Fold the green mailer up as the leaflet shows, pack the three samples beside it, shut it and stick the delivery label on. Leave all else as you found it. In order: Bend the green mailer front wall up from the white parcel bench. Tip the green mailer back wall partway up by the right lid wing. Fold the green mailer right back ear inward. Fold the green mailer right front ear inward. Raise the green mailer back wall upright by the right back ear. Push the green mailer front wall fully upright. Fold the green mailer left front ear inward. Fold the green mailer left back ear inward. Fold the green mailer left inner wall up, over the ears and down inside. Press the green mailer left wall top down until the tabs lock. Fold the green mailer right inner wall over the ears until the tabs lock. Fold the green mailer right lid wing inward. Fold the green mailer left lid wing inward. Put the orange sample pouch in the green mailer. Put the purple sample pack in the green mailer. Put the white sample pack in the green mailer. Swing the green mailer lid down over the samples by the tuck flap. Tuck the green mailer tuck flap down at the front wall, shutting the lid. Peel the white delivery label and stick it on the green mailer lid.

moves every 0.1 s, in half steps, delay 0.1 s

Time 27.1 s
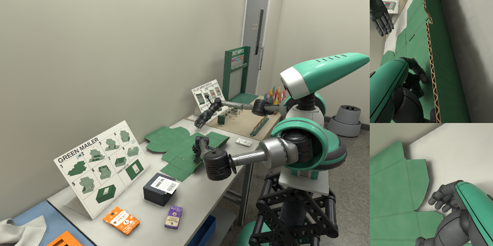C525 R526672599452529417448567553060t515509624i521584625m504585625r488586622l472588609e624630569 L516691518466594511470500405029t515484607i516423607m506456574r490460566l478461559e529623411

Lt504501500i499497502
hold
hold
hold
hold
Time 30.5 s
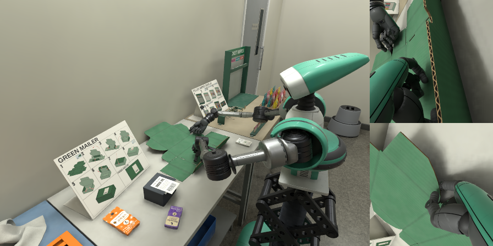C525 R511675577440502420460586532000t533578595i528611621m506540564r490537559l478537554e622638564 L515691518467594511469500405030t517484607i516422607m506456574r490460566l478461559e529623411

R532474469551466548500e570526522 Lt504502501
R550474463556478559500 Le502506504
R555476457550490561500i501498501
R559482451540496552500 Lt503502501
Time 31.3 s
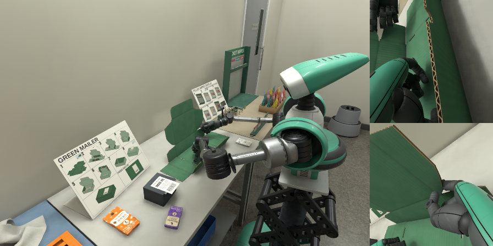C525 R534669561445519418421521558000t533578595i529611621m506540564r490537559l478537554e661650565 L515691518467594511470500405030t516484607i516422607m506456574r490460566l478461559e529622411

R547524467534492514500i500496501
R530520478525494509500i500496502 Lt502502501
R508510494510496502500i500495502
R479496518484502494500
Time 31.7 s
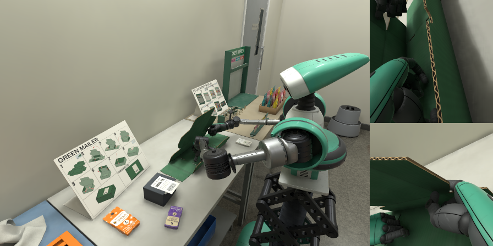C525 R541672556447528420418506557000t533578595i529608622m506540564r490537559l478537554e668651563 L515691518466594511470500405030t516484607i516422607m506456574r490460566l478461559e529622411

R452482536464504487500i500498501
R441482549460506482500 Lt502502501
R439488555467504479500e430482519
R454500561481504480500i500501500
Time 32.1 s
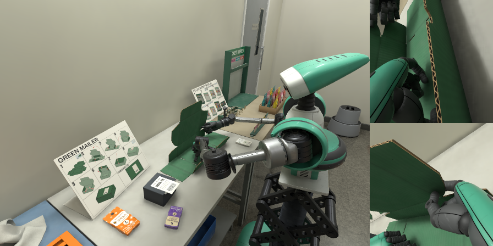C525 R531668564447515417421528555000t533578595i529607622m506540564r490537559l478537554e656650566 L515691518467594511470500405030t516484607i516422608m506456574r490460566l478461559e529622411

R474508570494504485500 Lt501502501
R500512581510498493500i500501499
R520512587525488498500i500501499
R530508585531484502500
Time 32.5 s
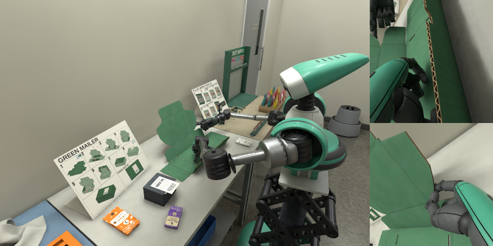C525 R530670579450522416421530554000t533578595i529609621m506540564r490537559l478537554e648646568 L515691518466594511470500405030t516484607i516422608m506456574r490460566l478461559e529622411

R532506574529482503500i500501500 Li500496502
R520506546520488500500 Lt501502501
hold
R498506505
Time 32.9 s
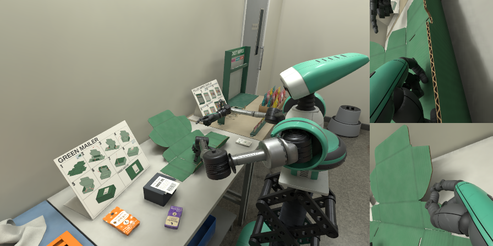C525 R536671589457534416417521551000t533578595i529610621m506540564r490537559l478537554e645643570 L515691518467594511470500405030t516484607i516422608m506456574r490460566l478461559e529622411

R497504503500500500500 Li500497502
Lt500502501
R495504504502500499500
R491504510520494502500
R488502518544484507500
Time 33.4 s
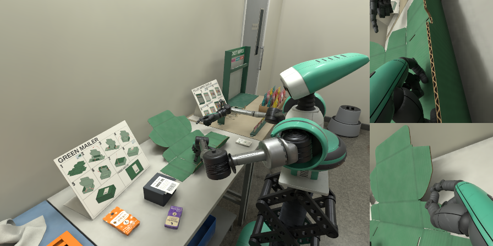C525 R536671589458538417416517551000t533578595i529610621m506540564r490537559l478537554e645643570 L515691518467594511470500404030t516484607i516422608m506456574r490460566l478461559e529622411

R484500524568476510500
R483498527582472513500e488474512
R483500527591470513500
R485500526593468514500
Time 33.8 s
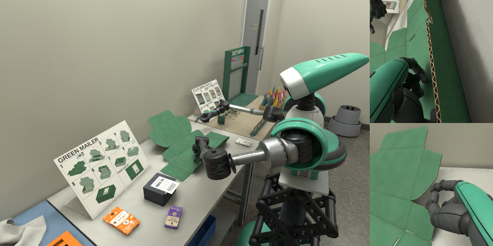C525 R533671595467575442407485533000t533578595i529610621m506540564r490537559l478537554e642639572 L515691518467594511470500404030t516484607i516422608m506456574r490460566l478461559e529622411

R485504526593468514500
R486508523591468513500
R488542518569476509500
R492580512544484507500
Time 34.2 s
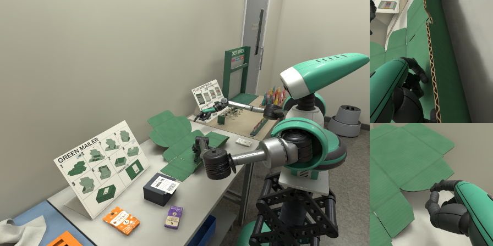C525 R532673600467593485406467500000t533578595i529610621m506540564r490537559l478537554e644638572 L515691518467594511470500404030t516484607i516422608m506456574r490460566l478461559e529622411

R506596498522488499500
R518580481508488492500
R534532468503484486500e529496507
R541482454504478483500e539476520 Lt500501501
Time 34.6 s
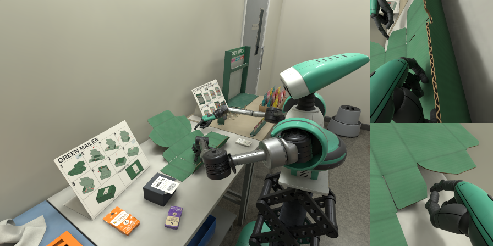C525 R535689598470595496406469486000t533578595i528610621m506540564r490537559l478537554e646642570 L515691518467594511470500404030t516484607i516422608m506456574r490460566l478461559e529622411

R533456440503478477500e529466522
R514458426503482472500i505494502 Li500497502
R492470414503504477500i507495502
R474482409502528488500i506496501 Lt500501501
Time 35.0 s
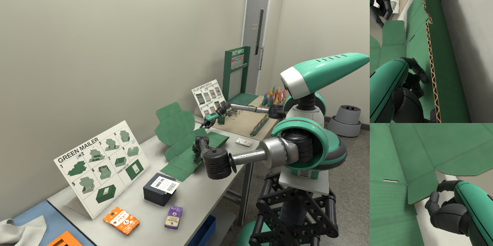C525 R541678584484599497404484477000t533578595i527609622m506540564r490537559l478537554e651636574 L516691518466594511470500404030t515484607i516422608m506456574r490460566l478461559e529622411

R458496418500544500500i504498501
R446510425499548507500i503500500 Li500498502
R440528432498546510500
R440544437500542511500i501503499
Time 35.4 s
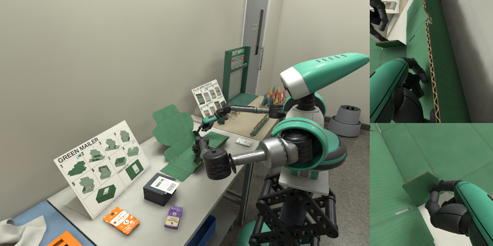C525 R533678570482598502402482505000t533578595i530606623m506540564r490537559l478537554e648641571 L516691518466594511470501405030t515484607i516422607m506456574r490460566l478461559e529622411

R452548453502534510500i500503499
R464544472501524508500i500503499
R481526491i499503499
R494506501 Li500499502
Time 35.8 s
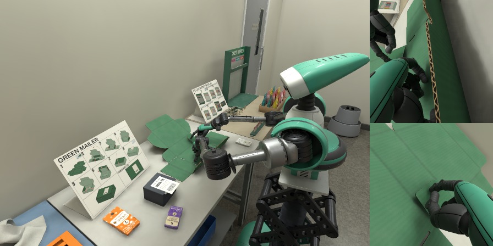C525 R524686561477597506406476526000t533578595i531610621m506540564r490537559l478537554e642649565 L516691518467594511470501405030t515484607i516421607m506456574r490460566l478461559e529622411

R512468512499494494500
R529432522498484486500i499501500
R550408524497478484500i499500500
R566400517497476488500i499499500
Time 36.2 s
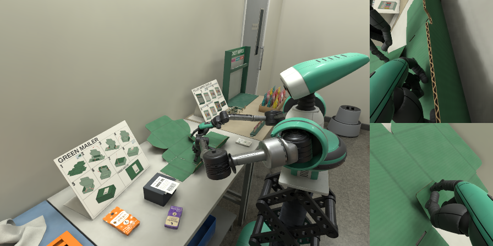C525 R529677563481598505404481520000t533578595i529611621m506540564r490537559l478537554e646642570 L516691518467594511470501405030t515484607i516422608m506456574r490460566l478461559e529622411

R589422519498466490500
R610454522500450489500i500499500 Lt500501501
R622482526500436489500
R622494526498430490500 Li500499502
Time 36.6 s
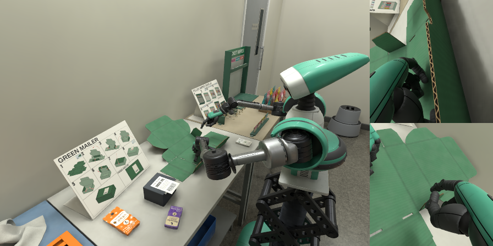C525 R553663567488599501402488486000t533578595i529610621m506540564r490537559l478537554e665628577 L516691518467594511470501405030t515484607i516422608m506456574r490460566l478461559e529622411

R582498519498450494500
R533500510497478497500
R502502504
Lt500500501
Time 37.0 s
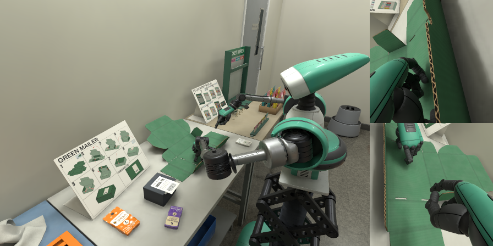C525 R564662569490599497407489465000t533578595i529610621m506540564r490537559l478537554e674622577 L516691519467594511470501404030t515484607i516422608m506456574r490460566l478461559e529622411

hold
hold
R496504506
R492506508 Lt501501502
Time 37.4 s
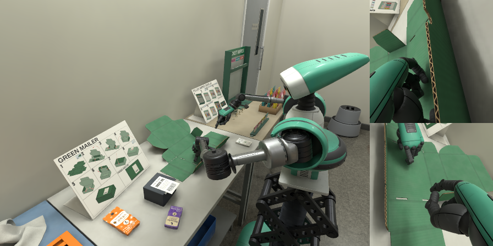C525 R564662569490599497407490465000t533578595i529610621m506540564r490537559l478537554e673622577 L516691519467594512470501405029t514483607i516422607m506456574r490460566l478461559e529622411

Li500499502
R493504505
hold
hold
R547512497501480497500
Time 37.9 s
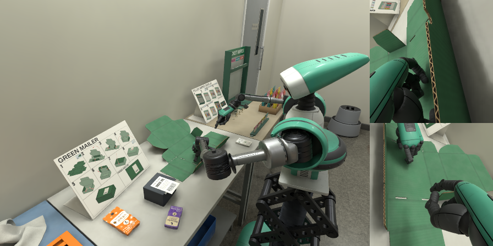C525 R564662569490599497408490463000t533578595i529610621m506540564r490537559l478537554e673623577 L516691519467594511470501405029t514484607i516422607m506456574r490460566l478461559e529622411

R596524489501462497500
R616540476499462498500
R599556468499472498500
R548576484499482498500
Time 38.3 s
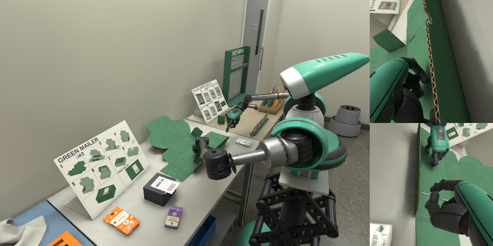C525 R585669565492600496418491444000t533578595i529610621m506540564r490537559l478537554e687604575 L516691519466594511470501405029t514484607i516422607m506456574r490460566l478461559e529622411

R490584507497490499500 Lt502502502
R446560527497492499500
R425520539499490498500e433608507
R415488534501488497500
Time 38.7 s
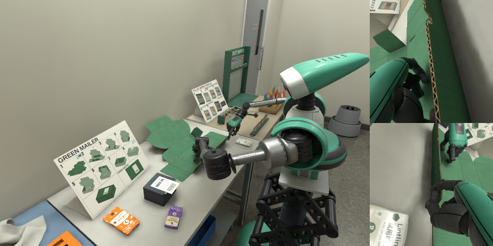C525 R578681568492600494422490438000t533578595i529610621m506540564r490537559l478537554e679621576 L516691519467594511470501405029t514484607i516422608m506456574r490460566l478461559e529622411

R408478518502488499500
R408480494500484500500
R414486472500480500500i499502500
R430498448500478500500
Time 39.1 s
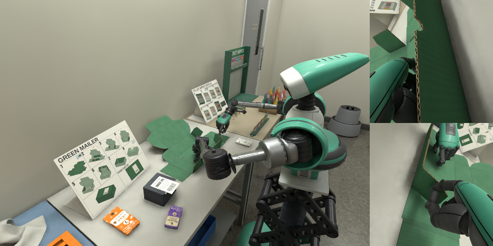C525 R560677567493600493430491429000t533578595i529608622m506540564r490537559l478537554e659634575 L516691519467594511470501405029t514484607i516422608m506456574r490460566l478461559e529622411

R446510430502478499500i499503499
R469526422502480499500 Li500498501
R487534425500482500500i500503499
R499530448498488501500
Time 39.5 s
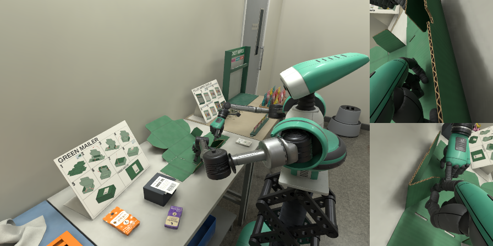C525 R554680552495600493442491419000t533578595i528610621m506540564r490537559l478537554e650639573 L516691519467594511470501405029t514483607i516422607m506456574r490460566l478461559e529622411

R499518477i501502499
R491500508500500500500i501502499
R481480528500506500500i501500499 Li500499502
R482442540500520500500e502472514 Lt502503502
